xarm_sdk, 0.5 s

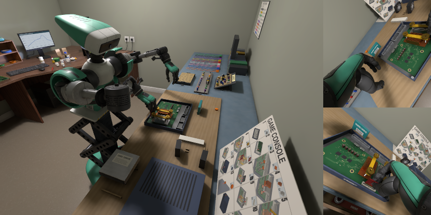R 352 57 70, 12 1 -99, 99 -2 12, 0, tips 15 40 123, 23 52 125, 6 53 124, -10 43 56, -22 42 51. L 399 320 163, 1 0 -100, -91 42 0, 32, tips 15 -23 124, 24 -70 125, 6 -70 125, -10 -40 66, -21 -39 60. Base. Camera 698 -702 644, -29 78 -55, 94 34 -1
right.set_servo_cartesian([351.8, 57.1, 69.9, 173.2, -0.5, 89.1])
right.set_gripper_position(0)
right.move_thumb(14.7, 39.9, 123.2)
right.move_index(23.3, 51.9, 125.2)
right.move_middle(6.4, 53.0, 124.2)
right.move_ring(-10.0, 43.4, 55.7)
right.move_little(-21.9, 41.9, 51.2)
left.set_servo_cartesian([399.1, 320.4, 162.9, -179.8, 0.4, -114.8])
left.set_gripper_position(284)
left.move_thumb(15.4, -23.3, 124.3)
left.move_index(23.8, -70.4, 125.4)
left.move_middle(6.4, -70.2, 125.4)
left.move_ring(-9.7, -40.0, 66.0)
left.move_little(-21.5, -39.1, 59.8)
base.move(0.0, 0.0, 0.0)

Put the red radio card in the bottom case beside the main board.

right.set_servo_cartesian([346.6, 59.6, 68.2, 159.0, 2.3, 89.0])
right.move_thumb(18.7, 72.0, 106.1)
right.move_index(18.2, 31.2, 114.3)
right.move_middle(4.9, 36.9, 115.1)
right.move_ring(-10.2, 43.7, 55.4)
right.move_little(-21.3, 41.0, 52.0)
left.set_servo_cartesian([399.0, 320.6, 162.9, -179.8, 0.4, -114.8])
left.set_gripper_position(285)
left.move_thumb(15.8, -23.3, 124.3)
left.move_index(24.0, -71.1, 125.6)
left.move_ring(-9.7, -39.9, 66.0)
left.move_little(-21.3, -39.2, 59.1)
base.move(-0.1, 0.0, 0.0)
